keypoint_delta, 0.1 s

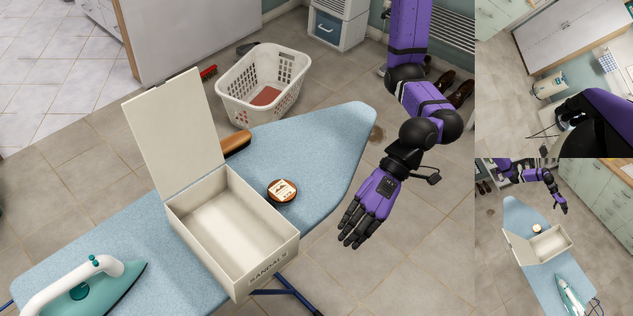R 224 819 522, -43 90 -4, -39 -23 -89, 93, tips 15 -10 122, 21 103 119, 4 105 123, -13 105 119, -28 102 98. Base. Camera 1805, -4 74 67, 100 5 0

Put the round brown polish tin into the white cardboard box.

R477509554454483503487484492t500500500r500500500
